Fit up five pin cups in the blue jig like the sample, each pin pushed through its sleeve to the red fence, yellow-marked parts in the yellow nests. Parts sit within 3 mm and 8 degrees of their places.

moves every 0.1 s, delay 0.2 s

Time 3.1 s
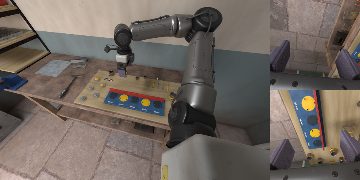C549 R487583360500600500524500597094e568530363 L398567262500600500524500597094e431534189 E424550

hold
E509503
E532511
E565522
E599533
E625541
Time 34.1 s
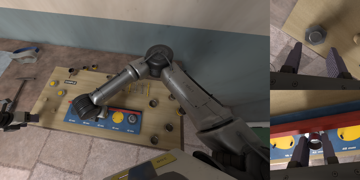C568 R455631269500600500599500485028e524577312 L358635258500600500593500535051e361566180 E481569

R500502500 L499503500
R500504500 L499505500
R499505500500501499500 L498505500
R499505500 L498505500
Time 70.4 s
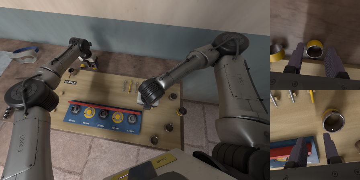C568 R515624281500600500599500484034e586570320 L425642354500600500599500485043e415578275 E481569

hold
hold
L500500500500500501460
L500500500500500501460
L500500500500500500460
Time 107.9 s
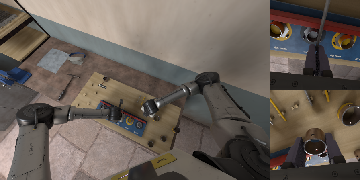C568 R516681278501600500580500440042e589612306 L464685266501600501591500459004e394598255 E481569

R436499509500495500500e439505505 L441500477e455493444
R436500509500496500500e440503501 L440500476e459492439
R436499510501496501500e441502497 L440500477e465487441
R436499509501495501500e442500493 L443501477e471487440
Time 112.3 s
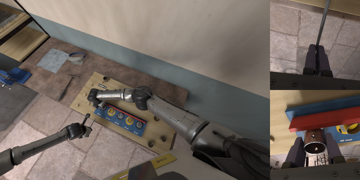C568 R431688290492598481592500460042e511616286 L412694245500600500591500459004e366591209 E481569

hold
hold
R500502500
R500504500
R501506499
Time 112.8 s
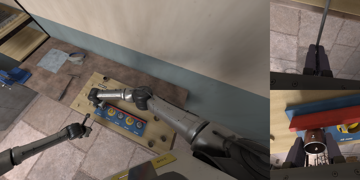C568 R431688290492598481592500460042e511617286 L412694245500600500591500459004e366591209 E481569

R501506499500499500500
R500506499
R499505500
R500505500
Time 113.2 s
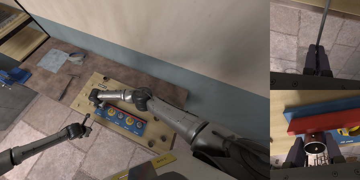C568 R431691290492598481592500461042e510617285 L412694245500600500591500459004e366591209 E481569

R500505500
R500506500
R500505500
R500503500
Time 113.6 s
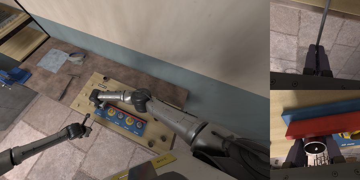C568 R431693290492598481592500461042e509618283 L412694245500600500591500459004e366591209 E481569

hold
hold
R500502500500500500510
R500502500500500500507
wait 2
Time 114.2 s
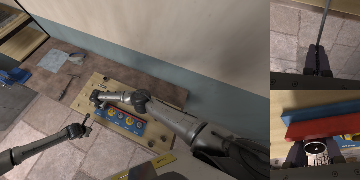C568 R431694290492598481592500461042e509618282 L412694245500600500591500459004e366591209 E481569

R500499500498501501500 L501500502
R499497499491504504500 L503500508
R499495498484507507500 L507500516
R499494497478509511500 L510499523
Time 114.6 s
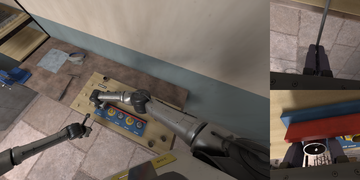C568 R431694290491597479591500460049e510619283 L412694246500600500591500459004e366591210 E481569

R498493497475511514500 L511499526
R497494497474512516500 L511500526
R496494497475512517500 L510501523500501500500
R497495497478510516500 L508500518
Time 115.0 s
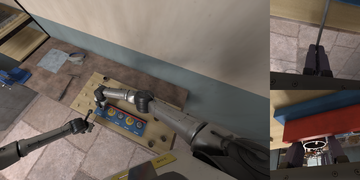C568 R430692289471583452585500447049e515624283 L416694255500600500591500459004e369593219 E481569

R498496498483508513500 L505500512
R498498498491505507500 L502500506
R499499499497502503500
hold
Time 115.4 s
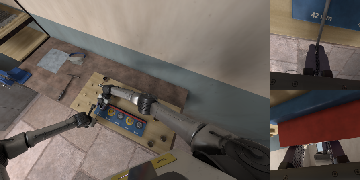C568 R429690288448558437577500436049e518628280 L419694262500600500591500458004e371594223 E481569

R500500500
R500500500500499499460 L501500500
R499500500500500500460 L501500502
R500500500500500500460 L502499504
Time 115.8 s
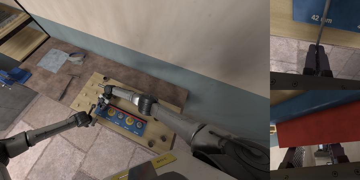C568 R429690288447557437577500436049e518628280 L419694262500600500591500458004e371594223 E481569

R501501500 L503500504
L503500504
R499501500500500500460 L501500504
R500501500 L501500504
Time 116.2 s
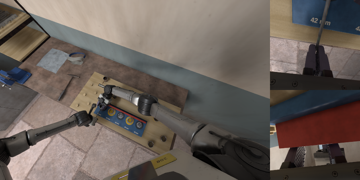C568 R429690288448557437577500436041e517628280 L420694264500600500591500458004e372594225 E481569

L502500504
L502500504
L502499504500500499500
hold
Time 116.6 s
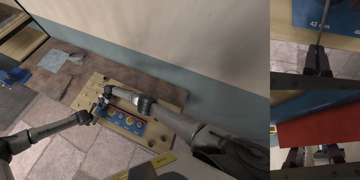C568 R429690288448557437577500436041e517628280 L420694265499600500591500458004e372595226 E481569

hold
hold
hold
L503500506e503498508
L505500510e504499510
